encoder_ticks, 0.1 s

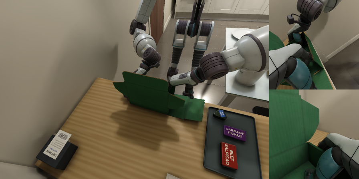R joints 14 27 -29 109 -23 -72 105, 657 -229 862, 57 16 -81, 51 -84 19, 43, tips 31 30 152, 29 93 155, 6 93 154. L joints 83 36 -104 98 93 -40 -37, 590 8 893, 7 7 -100, 2 100 7, 114, tips 21 10 153, 29 -123 156, 6 -126 155. Torso joints 569. Base. Camera 1033 13 1500, -52 -32 -79, -37 92 -13
2205,2359,1718,3290,1784,1232,3248,43,31,30,152,29,93,155,6,93,154,2997,2463,866,3162,3102,1593,1626,114,21,10,153,29,-123,156,6,-126,155,569,0,0,2048

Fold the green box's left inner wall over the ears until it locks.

2209,2354,1710,3272,1766,1234,3250,51,21,22,153,29,92,155,6,93,155,2999,2460,866,3166,3097,1593,1632,114,21,9,154,30,-128,153,6,-126,155,568,0,0,2048
